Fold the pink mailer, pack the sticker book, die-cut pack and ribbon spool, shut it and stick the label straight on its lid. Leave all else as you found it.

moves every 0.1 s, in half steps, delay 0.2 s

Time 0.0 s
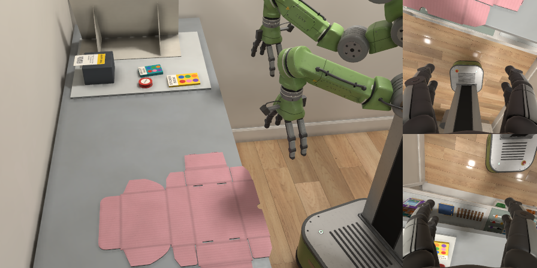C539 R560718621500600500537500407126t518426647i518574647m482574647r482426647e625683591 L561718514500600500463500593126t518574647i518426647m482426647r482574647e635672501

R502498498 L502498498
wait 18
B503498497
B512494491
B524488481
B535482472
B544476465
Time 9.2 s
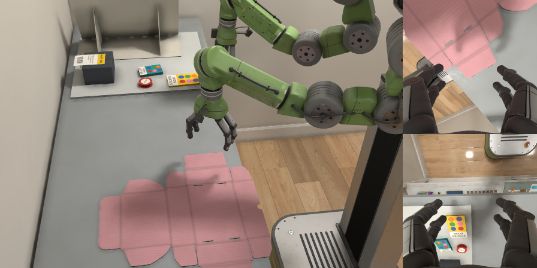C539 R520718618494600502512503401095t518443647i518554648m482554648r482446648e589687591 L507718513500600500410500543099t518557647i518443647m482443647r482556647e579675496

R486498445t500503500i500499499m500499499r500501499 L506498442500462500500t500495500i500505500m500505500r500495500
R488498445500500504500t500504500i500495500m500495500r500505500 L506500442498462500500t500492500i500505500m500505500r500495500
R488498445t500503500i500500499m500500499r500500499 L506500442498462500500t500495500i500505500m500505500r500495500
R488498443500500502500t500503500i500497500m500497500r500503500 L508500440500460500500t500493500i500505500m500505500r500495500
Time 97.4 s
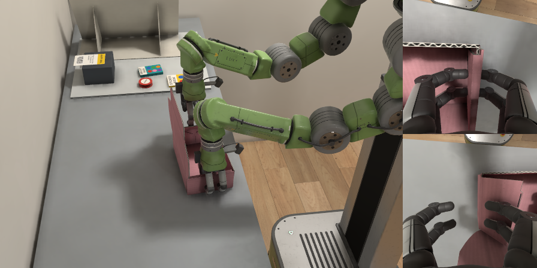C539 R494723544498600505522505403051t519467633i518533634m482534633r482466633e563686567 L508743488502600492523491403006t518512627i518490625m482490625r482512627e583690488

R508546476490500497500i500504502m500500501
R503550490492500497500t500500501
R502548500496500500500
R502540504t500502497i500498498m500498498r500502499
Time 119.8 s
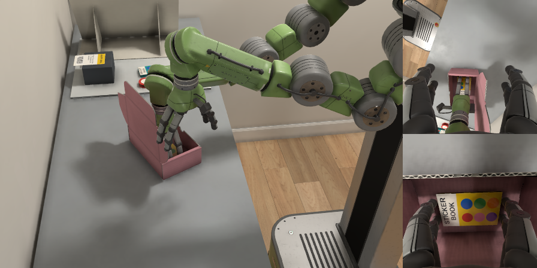C539 R471742530500600499555500417122t519430648i518568649m482569649r482431649e544676558 L491693490500600499419500442126t519574647i518426647m482427647r482574647e565651487

hold
R504480502
R504458502i500500499r500499499
R502430502t500498499i500501499m500501499
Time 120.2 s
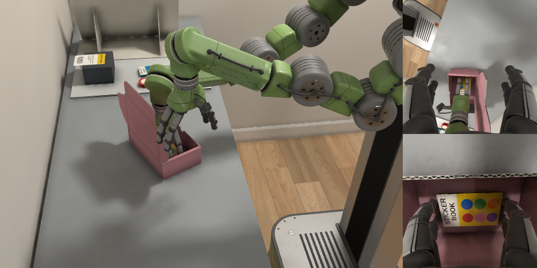C539 R471742530500600500555500417122t519430648i518568649m482569649r482431649e544676558 L491693490500600499419500442126t519574647i518426647m482427647r482574647e565651487

R505416508t500497499i500505498m500505498r500495498
R520418537t500502500i500499500m500499500r500502500
R539436571t500500498i500502498m500502498r500499498
R551464600t500502500i500498501m500498501r500502501
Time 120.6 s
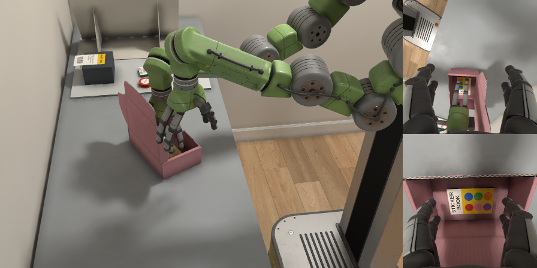C539 R472727532499600499555500417126t519428648i518570648m482571648r482429648e544675559 L491693490500600499419500442126t519574647i518426647m482427647r482574647e565651487

R558486614502496498500t500506501i500492502m500492502r500508502
R560498620502488498500t500501500i500501500m500501500r500500499
R560500618502482498500t500504501i500496501m500496501r500505501
R560502618502478498500t500497499i500505498m500505498r500496498
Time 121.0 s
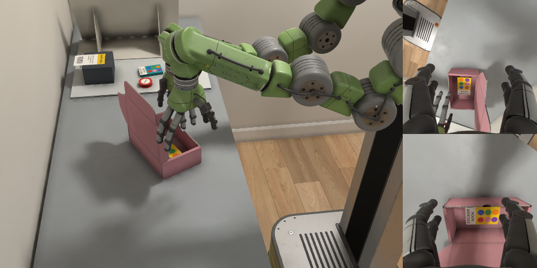C539 R482721552499600499557500418117t519433648i518566649m482566649r482434649e553681569 L491693490500600499419500442126t519574647i518426647m482427647r482574647e565651487

R560502618502478496500t500500499i500501499m500502499r500499500
R560500618502476496500t500504500i500495501m500495501r500506501
R560500618500476498500t500501499i500499499m500499499r500500499
R560500618502478498500m500499498
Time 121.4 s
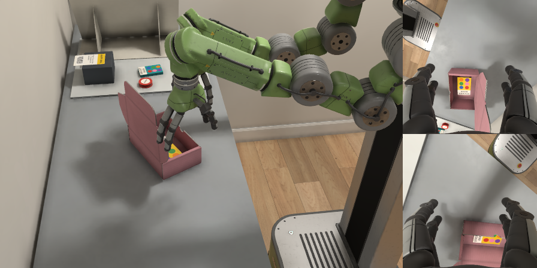C539 R494721577499600499569500428119t519433647i518568648m482569648r482433648e566685580 L491693490500600499419500442126t519574647i518426647m482427647r482574647e565651487

R560500618502478498500t500499499i500501498m500501498r500498498
R560500618502476498500t500502500i500500499m500501500r500501500
R562500618502476498500t500507501i500492502m500493502r500509502
R562500618502476498500t500501500i500500499m500499500r500501500
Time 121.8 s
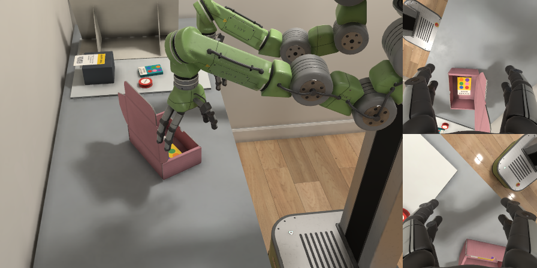C539 R506721601499600499580500440116t519434647i518566647m482566647r482434647e577684588 L491693490500600499419500442126t519574647i518426647m482427647r482574647e565651487

R560500616502478500500t500503501i500495501m500494501r500505501
R560500618502478500500t500499499i500502498m500503498r500498498
R560502616502478498500t499500500i500499500m500501500r500500499
R559508610502476498500t500504501i500493501m500494501r500506501
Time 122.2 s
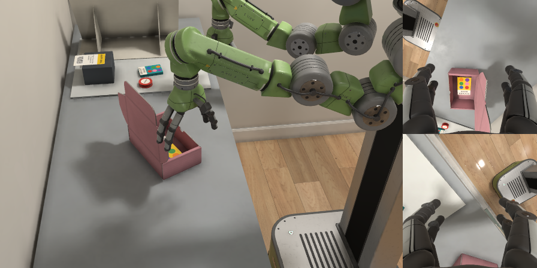C539 R518721626499600499589500454108t519438647i518562648m482562648r482439648e584682594 L491693490500600499419500442126t519574647i518426647m482427647r482574647e565651487

R552518598502476500500t500501500i500499500m500497500r500500499
R534536562502478500500t500503500i500497500m500497500r500504500
R514544527502480500500t500499499i500502499m500503498r500497499
R504532502502486500500t500501500i500499500m500500499r500501500
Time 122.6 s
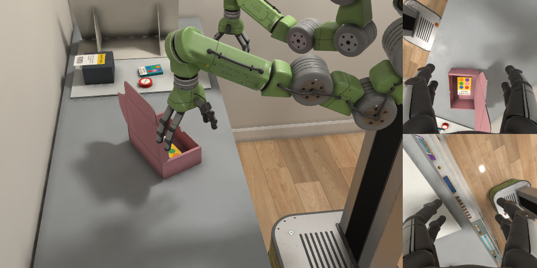C539 R529724648500600499595500470103t519440647i518559648m482560648r482441647e586681600 L491693490500600499419500442126t519574647i518426647m482427647r482574647e565651487

R502510498502494500500t500499499i500502499m500501499r500497499
Rt500499500r500498500
R502498498
hold
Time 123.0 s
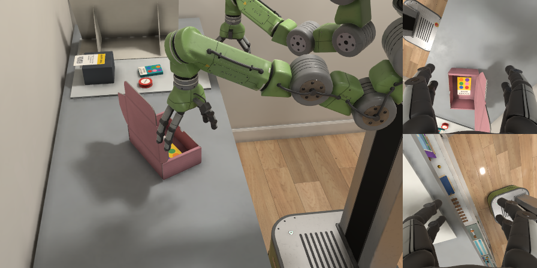C539 R529729650500600500598500478104t518440647i518560647m482561647r482440647e587684601 L491693490500600499419500442126t519574647i518426647m482427647r482574647e565651487

hold
R500498496
hold
hold
hold
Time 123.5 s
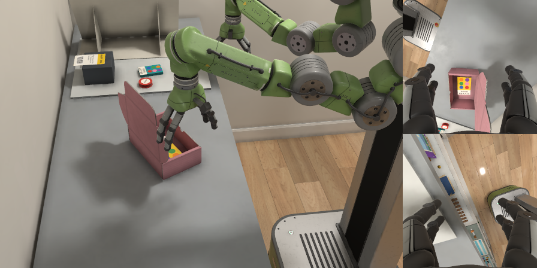C539 R529729649500600500597500478106t518439647i518561646m482561647r482439647e587684601 L491693490500600499419500442126t519574647i518426647m482427647r482574647e565651487

B500498502
B502491509
B504481519
B507470530
B509461539
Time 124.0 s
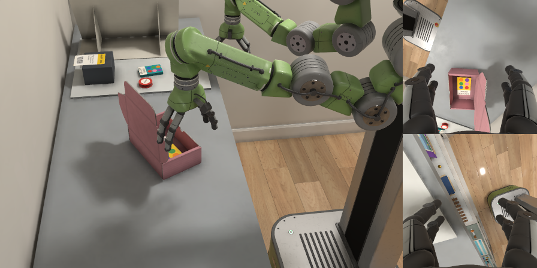C539 R528729649500600500598500478106t518439647i518561646m482561647r482439647e586684602 L491693490500600499419500441126t519574647i518426647m482427647r482574647e565651488

B511453546
B512447552
B513443557
B515441560
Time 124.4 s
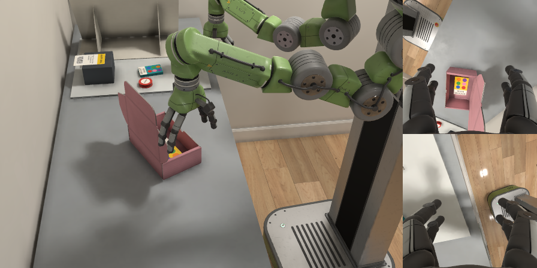C539 R511729652500600500599500489106t518439647i518561646m482561647r482439647e574684611 L491693489500600499426500433126t519574647i518426647m482427647r482574647e565651496

B515441560
B515442558
B513445556
B512449551
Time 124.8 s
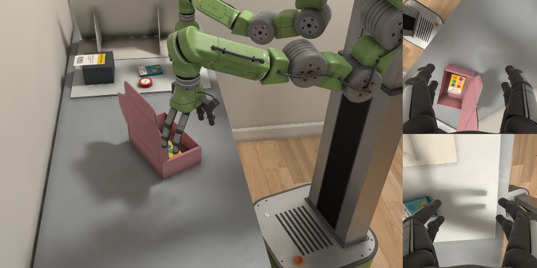C539 R483729653500600500600500506106t518439647i518561646m482561647r482439647e552684623 L492693490500600499439500421126t519574647i518426647m482427647r482574647e563651508

B510456545
B509464536
B506473528
B504483517
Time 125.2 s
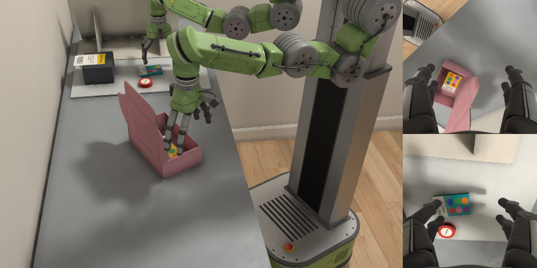C539 R459730650500600500598500521106t518439647i518561646m482561647r482439647e532684630 L492693490501600499451500413126t519574647i518426647m482427647r482574647e561651518

hold
hold
hold
hold
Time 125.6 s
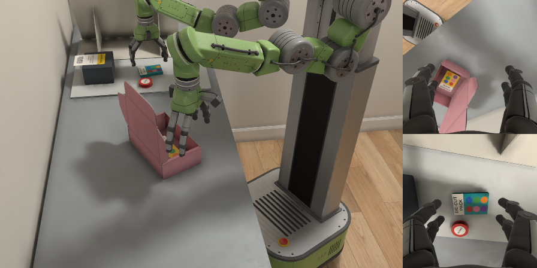C539 R450729647500600500596500527106t518439647i518561646m482561647r482439647e524684632 L492693489501600499456500410126t519574647i518426647m482427647r482574647e559651522

hold
hold
hold
hold
